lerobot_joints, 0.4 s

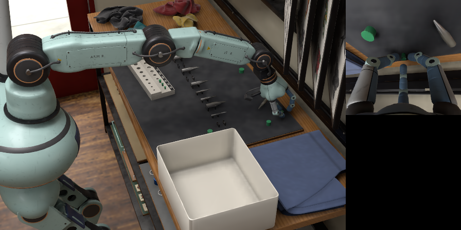R joints 6 79 26 -5 44 -48, 780 -106 33, 39 -11 -91, 67 72 20, 23, tips 0 -19 147, 17 10 147, -16 10 147. Torso joints 282. Base. Camera -39 -1324 1151, 25 74 -62, 94 -34 -3
{"j1.pos": 6.3, "j2.pos": 79.3, "j3.pos": 26.0, "j4.pos": -4.6, "j5.pos": 43.5, "j6.pos": -48.2, "grip.pos": 16, "thumb_x.pos": 0.0, "thumb_y.pos": -19.5, "thumb_z.pos": 146.9, "index_x.pos": 17.0, "index_y.pos": 10.2, "index_z.pos": 147.0, "middle_x.pos": -16.3, "middle_y.pos": 9.6, "middle_z.pos": 146.6, "t1.pos": 281.5, "forward.pos": 0.0, "left.pos": 0.0, "turn_left.pos": 0.0}

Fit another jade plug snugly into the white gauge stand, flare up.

{"j1.pos": 6.3, "j2.pos": 79.2, "j3.pos": 26.1, "j4.pos": -4.6, "j5.pos": 43.4, "j6.pos": -48.2, "grip.pos": 7, "thumb_x.pos": 0.0, "thumb_y.pos": -12.1, "thumb_z.pos": 147.0, "index_x.pos": 12.0, "index_y.pos": 7.2, "index_z.pos": 147.0, "middle_x.pos": -10.7, "middle_y.pos": 6.2, "middle_z.pos": 146.7, "t1.pos": 281.6, "forward.pos": 0.0, "left.pos": 0.0, "turn_left.pos": 0.0}
